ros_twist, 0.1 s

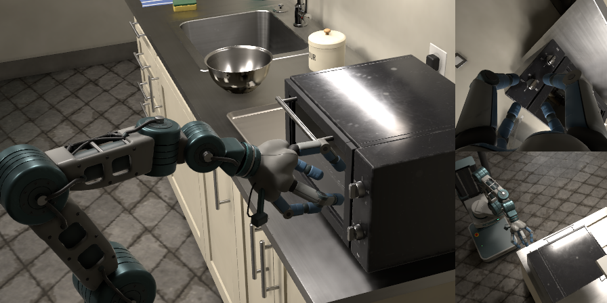R 572 160 1134, 86 0 -50, 0 100 0, 68, tips 0 -44 158, 44 0 158, 0 44 158, -44 0 158. Camera 122 -840 1839, 23 84 -50, 95 -29 -6

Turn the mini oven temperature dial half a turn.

twist: {linear: {x: 0.044, y: 0.010, z: -0.051}, angular: {x: -0.02, y: -0.64, z: 0.00}}
gripper: {position: 0.059}
thumb: {thumb_x: 0.000, thumb_y: 0.000, thumb_z: 0.000}
index: {index_x: 0.000, index_y: 0.000, index_z: 0.000}
middle: {middle_x: 0.000, middle_y: 0.000, middle_z: 0.000}
ring: {ring_x: 0.000, ring_y: 0.000, ring_z: 0.000}
